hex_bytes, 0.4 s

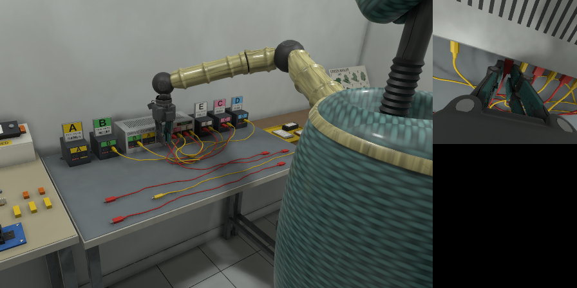R -184 540 1218, 0 100 1, 81 -1 59, 16. Base. Camera 598, 2 41 91, 100 -6 0

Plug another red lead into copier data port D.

8237FD7F1800800800FFF800800800
